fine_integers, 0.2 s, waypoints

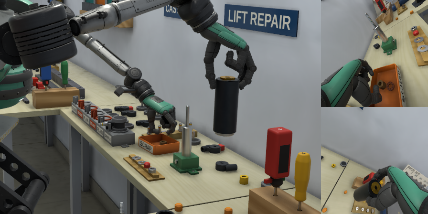R 609 -180 325, 1 -1 -100, 99 17 1, 44, tips 15 17 124, 23 76 125, 6 77 125, -10 43 56, -22 41 51. L 488 352 45, 17 -8 -98, -79 59 -19, 16, tips 17 -25 106, 17 -69 108, 7 -43 73, -10 -40 63, -21 -39 58. Camera 444 -1297 535, 2 97 -23, 100 -1 2
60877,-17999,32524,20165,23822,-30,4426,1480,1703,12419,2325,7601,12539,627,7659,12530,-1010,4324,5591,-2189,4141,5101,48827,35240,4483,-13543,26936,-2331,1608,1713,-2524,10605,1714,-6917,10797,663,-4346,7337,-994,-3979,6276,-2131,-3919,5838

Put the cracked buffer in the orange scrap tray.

60816,-17983,32718,20159,23814,-25,2946,1654,4200,11817,2264,6489,12343,667,6389,12159,-1022,4351,5570,-2125,4065,5167,48841,35119,7615,-14165,26571,-2293,1594,1709,-2533,10602,1715,-6995,10807,664,-4359,7373,-995,-3980,6478,-2119,-3933,5918
